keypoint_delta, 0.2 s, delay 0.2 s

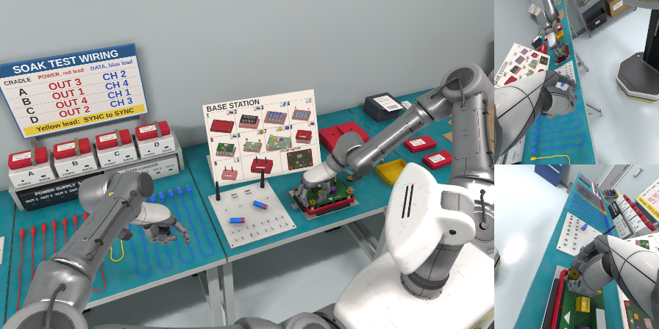R 207 944 923, 1 100 1, -99 1 -12, 26, tips 15 29 134, 25 71 136, 7 72 135, -11 43 71. L -225 767 598, -12 99 -8, -80 -14 -59, 0, tips 27 -85 102, 31 -119 131, 6 -44 70, -11 -41 63. Base. Camera 998, -1 65 76, 100 1 0

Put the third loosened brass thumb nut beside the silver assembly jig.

R502500498503501485495501514t500500500r500500500 L501499500500501500500501500t500500500i500500500m501500499r500501501 B500500500
